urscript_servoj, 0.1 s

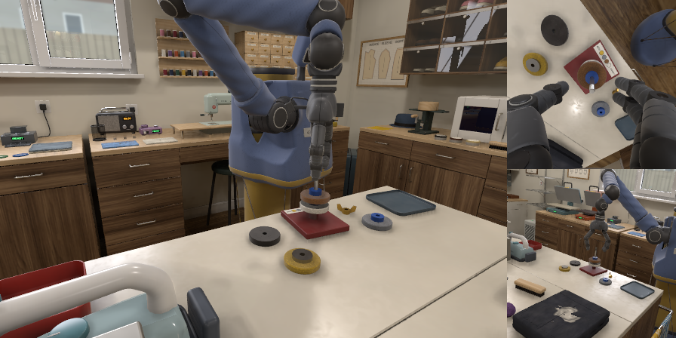R joints 0 132 5 120 -70 37 9, 530 -546 1041, 0 0 -100, -49 87 0, 80, tips 0 -52 177, 15 50 178, -15 51 178. Torso joints 495. Base. Camera 920 -1145 1242, -69 67 -29, 69 72 1
servoj([0.0072, 2.2962, 0.0877, 2.0971, -1.2218, 0.6469, 0.1596])
rq_move(122)
set_thumb([0.000, -0.052, 0.177])
set_index([0.015, 0.050, 0.178])
set_middle([-0.015, 0.051, 0.178])
set_torso([0.495])
set_base([0.000, 0.000, 0.0000])

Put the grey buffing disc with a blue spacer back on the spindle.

servoj([-0.0090, 2.3262, 0.1164, 2.0702, -1.2276, 0.6855, 0.1553])
rq_move(121)
set_thumb([0.000, -0.053, 0.177])
set_base([0.000, 0.000, 0.0001])
